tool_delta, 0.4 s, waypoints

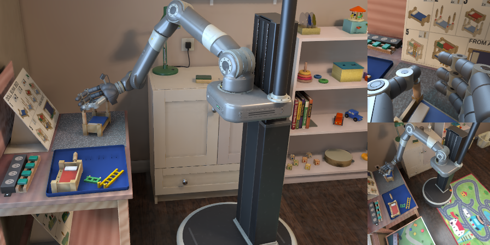R -467 788 1880, -86 33 -38, -40 2 92, 27, tips 0 -26 176, 30 25 178, 0 24 178, -30 24 178. Base. Camera 933, 0 42 91, 100 -1 0

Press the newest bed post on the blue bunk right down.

R520494488499498498501t500501500i500500500m500500500r500500500 B500500500
